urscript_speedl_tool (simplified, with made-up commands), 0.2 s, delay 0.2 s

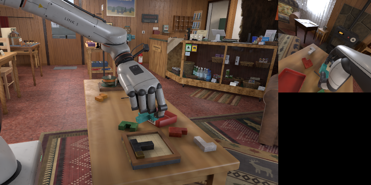R 52 281 621, 21 98 6, 49 -5 -87, 21, tips 24 37 156, 24 95 157, 9 64 89, -14 61 80, -31 59 73. Base. Camera 361, 1 31 95, 100 -3 0

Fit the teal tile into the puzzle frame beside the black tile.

speedl(in_tool([-0.011, 0.128, 0.048, 0.04, -0.34, 0.37]), a=5)
rq_move(245)
set_thumb([0.000, 0.000, 0.000])
set_index([0.000, 0.000, 0.000])
set_middle([0.000, 0.000, 0.000])
set_ring([0.000, 0.000, 0.000])
set_little([0.000, 0.000, 0.000])
set_base([0.000, 0.000, 0.00])
